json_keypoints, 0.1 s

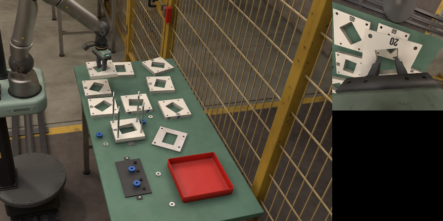R 425 -30 134, 0 1 -100, -37 93 1, 40. Base. Camera 103 -1815 1281, 29 74 -61, 95 -30 10
{"arm": {"points": [424.9, -31.2, 254.5, 435.8, -58.4, 134.3, 413.6, -2.6, 134.7]}, "base": [0.0, 0.0, 0.000]}

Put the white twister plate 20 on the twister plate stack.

{"arm": {"points": [431.9, -77.7, 277.5, 444.7, -110.3, 157.4, 418.7, -44.4, 157.6]}}
